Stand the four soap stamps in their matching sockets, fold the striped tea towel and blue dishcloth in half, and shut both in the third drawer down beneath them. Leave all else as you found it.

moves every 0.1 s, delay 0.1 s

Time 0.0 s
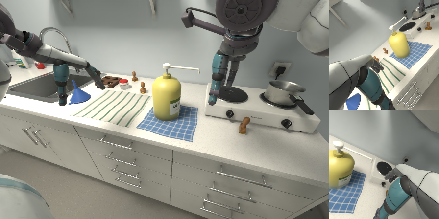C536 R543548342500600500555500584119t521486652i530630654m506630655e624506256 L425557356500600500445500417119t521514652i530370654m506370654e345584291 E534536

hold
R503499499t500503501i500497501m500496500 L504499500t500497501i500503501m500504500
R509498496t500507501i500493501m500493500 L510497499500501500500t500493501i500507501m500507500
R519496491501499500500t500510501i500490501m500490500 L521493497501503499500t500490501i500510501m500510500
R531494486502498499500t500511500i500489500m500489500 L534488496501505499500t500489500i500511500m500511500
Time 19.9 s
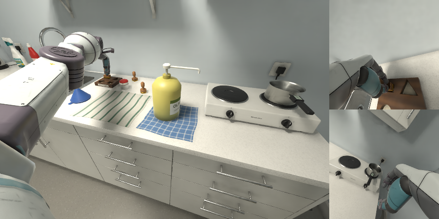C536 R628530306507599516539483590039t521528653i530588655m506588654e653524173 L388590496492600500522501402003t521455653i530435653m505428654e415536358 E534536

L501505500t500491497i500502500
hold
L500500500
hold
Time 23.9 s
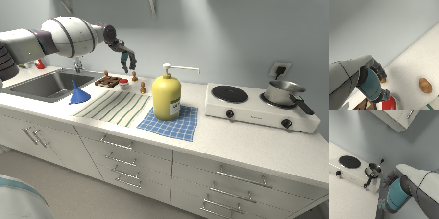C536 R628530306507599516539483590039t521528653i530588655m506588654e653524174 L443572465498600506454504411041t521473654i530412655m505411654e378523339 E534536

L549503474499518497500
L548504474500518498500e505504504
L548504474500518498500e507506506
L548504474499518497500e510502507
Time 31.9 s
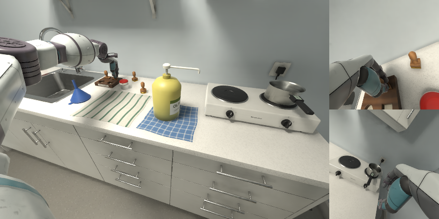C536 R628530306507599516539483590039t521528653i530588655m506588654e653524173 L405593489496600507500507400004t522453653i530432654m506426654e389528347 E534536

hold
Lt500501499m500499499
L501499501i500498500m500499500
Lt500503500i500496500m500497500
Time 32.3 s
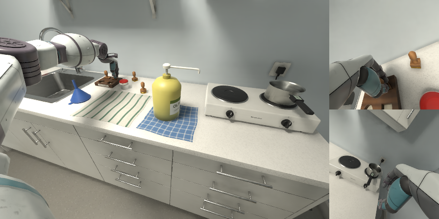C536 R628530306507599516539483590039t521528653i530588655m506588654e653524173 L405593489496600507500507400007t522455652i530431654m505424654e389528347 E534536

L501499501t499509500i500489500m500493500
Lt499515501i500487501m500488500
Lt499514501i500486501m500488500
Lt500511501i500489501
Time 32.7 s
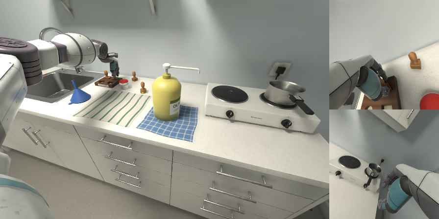C536 R628530306507599516539483590039t521528653i530588655m506588654e653524173 L405592490496600507500507400028t521465653i530420654m505415654e389528347 E534536

hold
Li499497500m501500500
L500499500
L500494500
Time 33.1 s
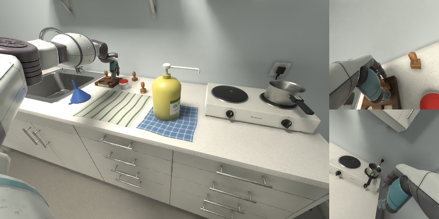C536 R628530306507599516539483590039t521528653i530588655m506588654e653524173 L405592490496600507500507400043t521473654i530411655m506409654e389528347 E534536

L500486500
L500473500
L503464500t500499500i500501500m500502501
L514469500e504492500
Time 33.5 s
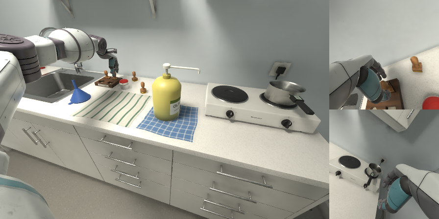C536 R628530306507599516539483590039t521528653i530588655m506588654e653524173 L405584490496600507500507400043t521473654i529411655m506410654e389526347 E534536

L526480501500500499500e508494503
L540491502500499499500
L549495503501499499500
L551496502501499499500
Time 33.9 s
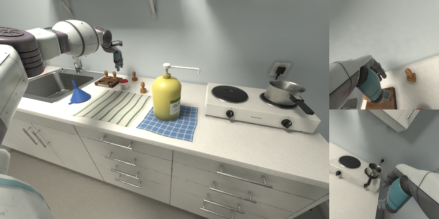C536 R628530306507599516539483590039t521528653i530588655m506588654e653524174 L419576490498600507501507400040t521473654i529412655m506412655e393522348 E534536

L546497501501499499500
L533498501
L520499501500500499500
L508500500
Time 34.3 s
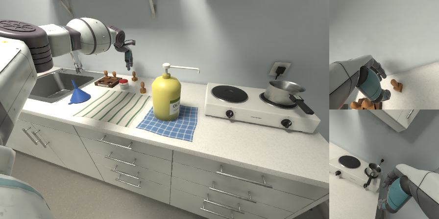C536 R628530306507599516539483590039t521528653i530588655m506588654e652524174 L435575491499600509502509400040t521473654i529412655m506412655e400519351 E534536

L503500500
hold
hold
L502505503
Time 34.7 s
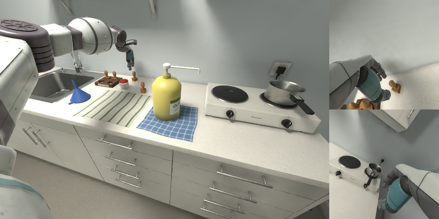C536 R628530306507599516539483590039t521528653i530588655m506588654e653524174 L437575491499600508502508400040t521473654i529412655m506412655e401519351 E534536

L505511507
L508520510
L509527511
L506529507
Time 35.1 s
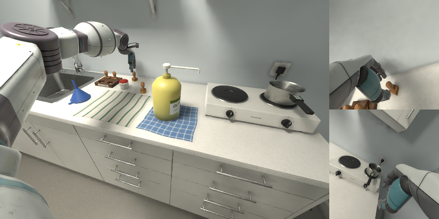C536 R628530306507599516539483590039t521528653i530588655m506588654e653524174 L440581494500600508502508400040t521473654i529412655m506412655e405521353 E534536

L502528503t500497500i500502500m499503500
L499523500t500494500i500505500m499506500
L499517499
L500508500t500494500i500505500m500506500
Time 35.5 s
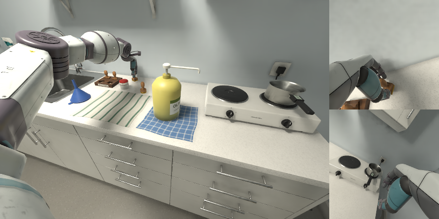C536 R628530306507599516539483590039t521528653i530588655m506588654e653524173 L441592495499600508502508400033t521469654i529415655m505416655e408526355 E534536

Lt500495500i500505500m500506500
L501500500t500495500i500505500m500506500
Lt500495500i500505500m500507499
Lt500495500i500505500m500507499
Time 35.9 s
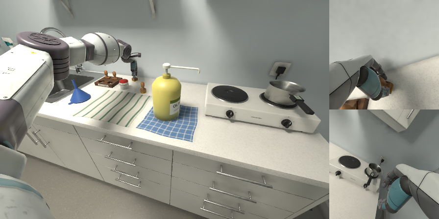C536 R628530306507599516539483590039t521528653i530588655m506588654e652524173 L441593495499600508502508400021t522463654i529421655m505423655e408527355 E534536

Lt500495500i500505500m500506500
Lt500495500i500506500m500505500
Lt500498499i500501499m500501499
Lt500494498i500503499m501501499
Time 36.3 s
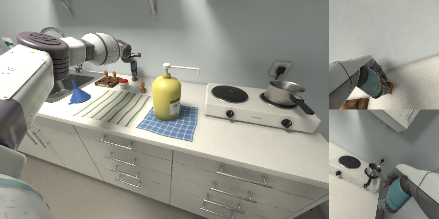C536 R628530306507599516539483590039t521528653i530588655m506588654e653524173 L441593495499600508502508400012t522459654i529426655m505428655e408527355 E534536

Lt500490497i500505498m501502498
Lt501488496i500507498m501504498
hold
L500498500i500507498m500505498
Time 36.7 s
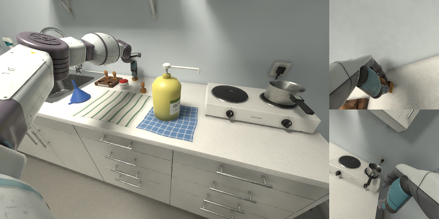C536 R628530306507599516539483590039t521528653i530588655m506588654e653524173 L441593495499600508502508400007t522455652i530427654m506428654e408527355 E534536

L500493500t500496499i500505499m500504499
L499485499
L495475493500499500500t500495499i500504499m500503499
L488467486500497500500t500493499
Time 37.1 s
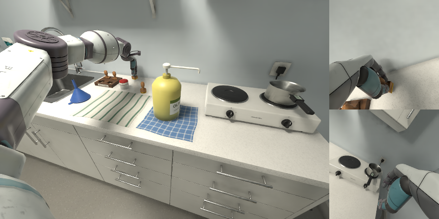C536 R628530306507599516539483590039t521528653i530588655m506588654e652524173 L440589495499600508502508400007t522456653i530428654m506429654e408526355 E534536

L478466477500496500500t500492498
L471469468500495500500t501491497i499505498e453487477
L466473465499494500500t501491497i499506498m500504498e451494474
L463477467499492501500t501490497i499507498m500505498
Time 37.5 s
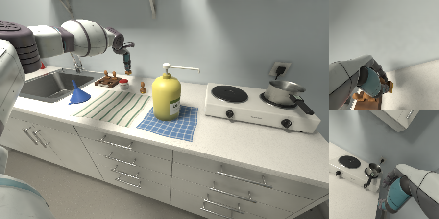C536 R628530306507599516539483590039t521528653i530588655m506588654e652524173 L430575484499600509509509401006t522455653i530428654m506429654e393519348 E534536

L459489473498488501500
L455501480498484501500
L453512489497483501500
L457519495497483502500
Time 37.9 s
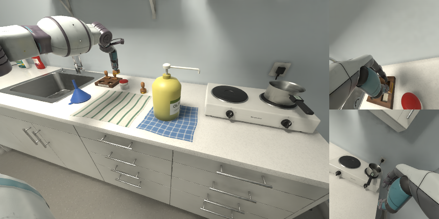C536 R628530306507599516539483590039t521528653i530588655m506588654e652524174 L412572474497600508528508404006t522455653i530428654m505430654e377519338 E534536

L468523498498487502500
L480525499499492502500
L491521499500496501500
L497516499
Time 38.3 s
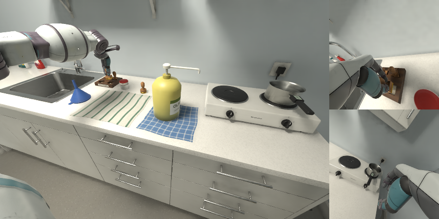C536 R628530306507599516539483590039t521528653i530588655m506588654e653524173 L400582472494600505543507410006t522455653i530428654m505430654e375522337 E534536

L499509500
L500503500
hold
hold
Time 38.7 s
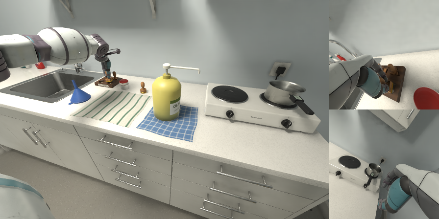C536 R628530306507599516539483590039t521528653i530588655m506588654e653524173 L400585472494600505543507410006t522455653i530428654m505430654e375523337 E534536

L499503503499505500500
L498507506498510500500
L498508504499507500500
L499506501500503500500
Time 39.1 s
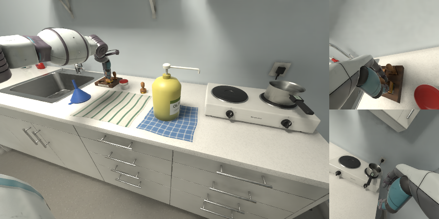C536 R628530306507599516539483590039t521528653i530588655m506588654e653524173 L399587474494600504536506407006t522455653i530428654m505430654e375523337 E534536

L500505500
L501505500500500500500t500491497
L500506500
L500507500
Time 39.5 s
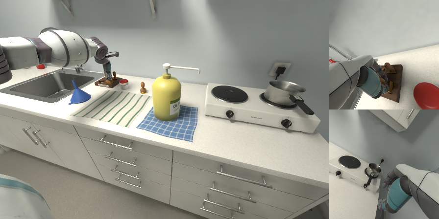C536 R628530306507599516539483590039t521528653i530588655m506588654e653524174 L399589474494600504534506406006t522455653i530428654m505430654e375524338 E534536

hold
hold
hold
L500503500
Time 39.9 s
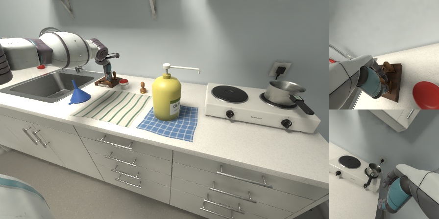C536 R628530306507599516539483590039t521528653i530588655m506588654e653524173 L399591474494600504535506406006t522455652i530428654m505430654e375524338 E534536

L500507500t500493498i500505498m501503499
Lt500498500i500502500m500501500
Lt500501500i500499500m500499500
L499500500
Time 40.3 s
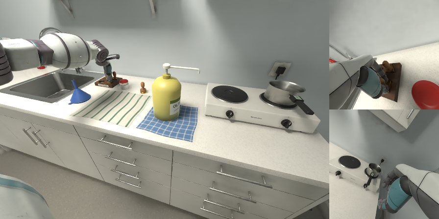C536 R628530306507599516539483590039t521528653i530588655m506588654e652524173 L399593474494600504535506406007t522456653i530428655m505430654e375525338 E534536

Li500499500m500499500
L501500500t500501500i500499500m500499500
L503499500t500503500i500497500m500497500
L503499500t500508500i500492500m500490500
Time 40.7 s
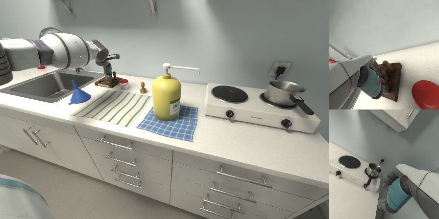C536 R628530306507599516539483590039t521528653i530588655m506588654e653524173 L400593474494600504535506406010t522458653i530427655m505428654e375525338 E534536

Lt500511500i500490500m500486499
Lt500512500i500489500m501486500
Lt500510500i500491500m501490500
Lt500506500i500494500
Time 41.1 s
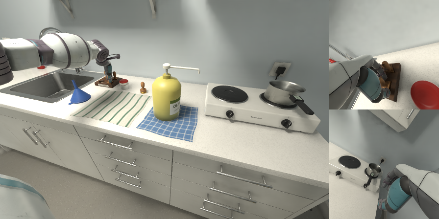C536 R628530306507599516539483590039t521528653i530588655m506588654e653524173 L400592474494600504535506406034t522469653i530415655m506414654e375524338 E534536

hold
L500499500
L500493500
L500485500
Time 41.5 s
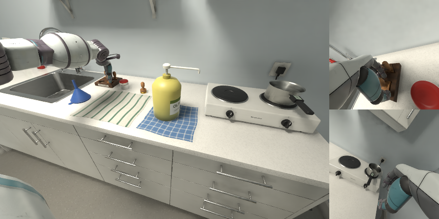C536 R628530306507599516539483590039t521528653i530588655m506588654e653524173 L400592474494600504535506406042t522473653i530411655m506410654e375524338 E534536

L501473500e499497499
L503465499t500499500i500501500m500501500
L512471494500503500500t500497500i500502500
L524481488500507500500t500494500i500504500
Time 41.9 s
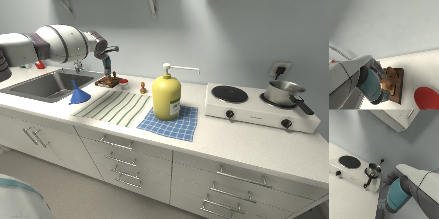C536 R628530307507599516539483590039t521528653i530588655m506588654e653524173 L401580474494600504534506406042t522473653i530411655m506411654e375523337 E534536

L537491482500510499500t500500501i500501500
L546496478501513499500i500499500
L550498475501514499500t500503500
L550499475500514498500
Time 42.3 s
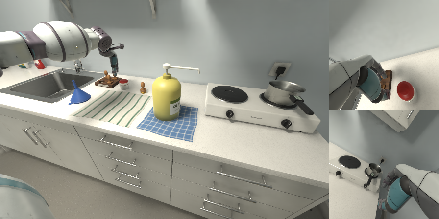C536 R628530306507599516539483590039t521528653i530588655m506588654e653524173 L418576465495600506518507402039t522472654i530413655m506411654e371522334 E534536

L551499475500514498500
L551499475500514498500e498503499
L550499475500514498500
L549500475500514498500
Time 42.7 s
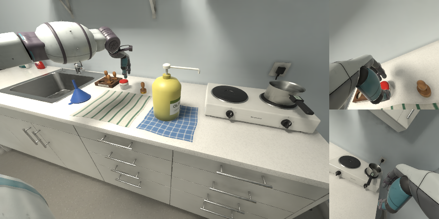C536 R628530306507599516539483590039t521528653i530588655m506588654e653524174 L440576455498600508498508400040t522472653i530412655m506411654e369523332 E534536

L547499477500513498500
L542499479499512499500
L532499485499509499500
L520500491500505499500
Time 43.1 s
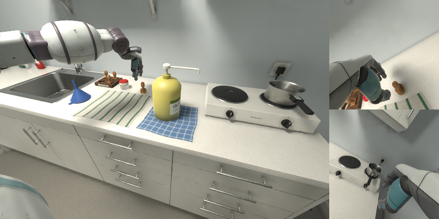C536 R628530306507599516539483590039t521528653i530588655m506588654e653524174 L459575445500600509480509402041t522473653i530412655m506411654e370521333 E534536

L508501496500502499500
hold
hold
hold
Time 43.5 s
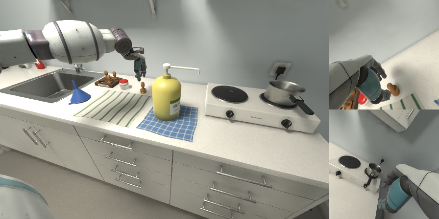C536 R628530306507599516539483590039t521528653i530588655m506588654e653524173 L463575444501600509477509403041t522473653i530412655m506411654e371520334 E534536

L501505502
L502512504
L503521506
L502527507e505506505
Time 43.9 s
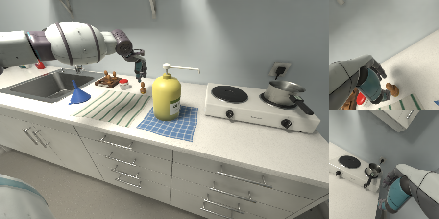C536 R628530306507599516539483590039t521528653i530588655m506588654e653524174 L463578445502600509477509403041t522473653i530412655m506411654e372521335 E534536

L501529505e503508504
L500528501t500498500i500502500m500501500e502507503
L501521500t500495500i500505500m500504500e501505502
L500516499
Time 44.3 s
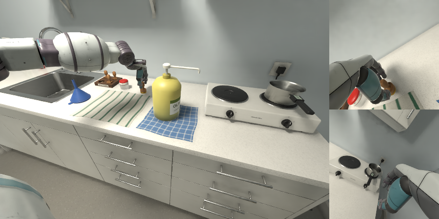C536 R628530306507599516539483590039t521528653i530588655m506588654e653524173 L464590446501600508477508403039t522472653i530413655m506412654e374522336 E534536

L500507500t500496500i500505500m500504500
L500503500t500497500i500505500m500504500
Lt500497500i500505500m500504500
Lt500497500i500505500m500504500
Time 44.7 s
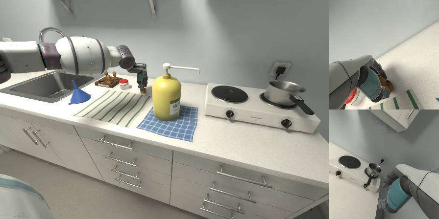C536 R628530306507599516539483590039t521528653i530588655m506588654e653524173 L464594446502600509477509403028t522467653i530419655m506417654e374524337 E534536

Lt499497500i500505500m500504500
Lt499496500i500505500m500504500
Lt500496500i500500499m500504500
Lt500496500i500499500m500504500
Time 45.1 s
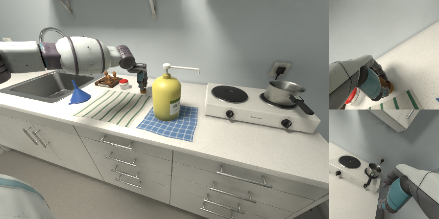C536 R628530306507599516539483590039t521528653i530588655m506588654e653524173 L464594446502600509477509403019t521463653i530425655m506422654e374524337 E534536

Lt500496500i500498500m500504500
Lt500496500m500504500
Lt500496500m500505500
Lt500499500m500499500
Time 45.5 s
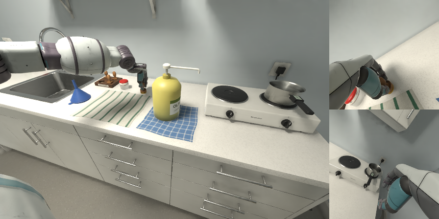C536 R628530306507599516539483590039t521528653i530588655m506588654e653524173 L464594446502600509477509403014t522459653i530423655m506426655e374524337 E534536

Lt500497499i500503499m500500499
Lt500494498i500505499m500501499
L500498500t500493498i500506499m500503499
Li500505499m500504499
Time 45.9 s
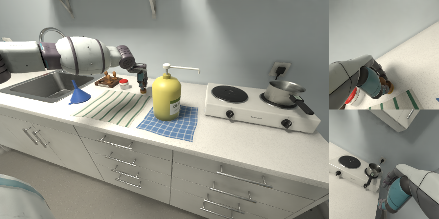C536 R628530306507599516539483590039t521528653i530588655m506588654e653524173 L464594446502600509477509403012t521457653i530424654m506426654e374524337 E534536

hold
Lt501494498
hold
hold
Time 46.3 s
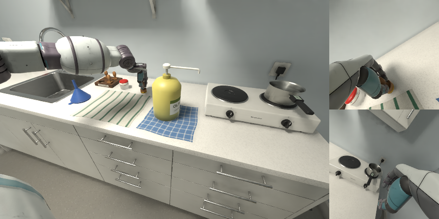C536 R628530306507599516539483590039t521528653i530588655m506588654e653524173 L464593446502600509477509403009t522456652i530426654m506427654e374524337 E534536

L500493499
L500485500
L498473501
L493465502500498500500
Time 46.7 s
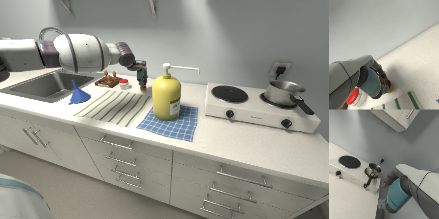C536 R628530306507599516539483590039t521528653i530588655m506588654e653524173 L464589446502600509477509403009t522455652i530426654m506427654e374523336 E534536

L480466507500494500500t500493499i500505499m500504499
L467475513499489500500t500492498i500506498
L456484518499486501500m500504498
L451488521499485501500t500491497i499506498m500505498
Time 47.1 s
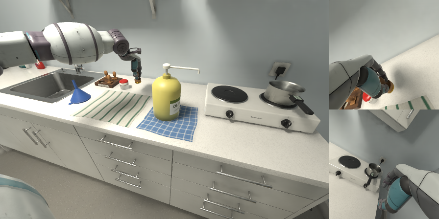C536 R628530306507599516539483590039t521528653i530588655m506588654e653524174 L453576451501600508488508401007t522455652i530427654m506428654e372521334 E534536

L448490521500484501500e495504497
L449489521500484501500e497503498
L449490520500484502500
L449489521500484502500
